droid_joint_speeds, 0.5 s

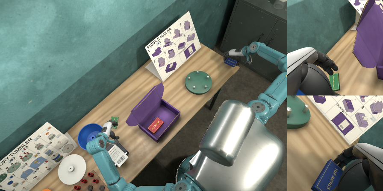R joints 84 97 -99 76 128 -38 -50, 398 -638 857, 0 0 -100, 99 15 0, 70, tips 16 4 125, 21 89 126, 4 89 125. L joints 55 41 -21 89 76 -83 -4, 565 257 963, -13 -28 -95, -84 53 -4, 62, tips 15 -8 124, 21 -85 126, 4 -85 126. Torso joints 263. Base. Camera 122 293 2067, 39 -24 -89, -69 -71 -11

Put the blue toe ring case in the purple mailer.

[0.06, 0.28, 0.25, 0.71, -0.69, -0.06, 0.84, 0.43, 0.000, 0.000, 0.000, 0.000, 0.000, 0.000, 0.000, 0.000, 0.000, 0.14, -0.18, -0.23, -0.22, -0.27, 0.16, -0.36, 0.22, -0.001, 0.014, 0.000, 0.000, -0.012, 0.000, 0.000, -0.013, 0.000, -0.001, 0.000, 0.000, 0.000]
